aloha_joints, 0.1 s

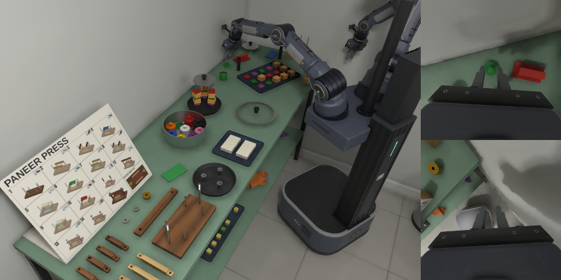R joints 42 8 30 130 -43 33 27, 355 -302 96, 20 -3 -98, -13 -99 0, 22. L joints -4 72 -29 30 7 58 3, 766 265 74, 36 5 -93, 16 -99 1, 26. Torso joints 525. Base. Camera -786 1342 1067, 64 -40 -66, -52 -85 1
[-0.067, 1.249, -0.499, 0.523, 0.115, 1.006, 0.046, 0.23, 0.730, 0.141, 0.519, 2.270, -0.750, 0.576, 0.469, 0.20, 0.525, 0.000, 0.000, 0.000]

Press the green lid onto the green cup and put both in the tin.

[-0.061, 1.264, -0.496, 0.529, 0.116, 0.985, 0.045, 0.23, 0.729, 0.141, 0.519, 2.270, -0.750, 0.577, 0.469, 0.20, 0.525, 0.000, 0.000, 0.000]
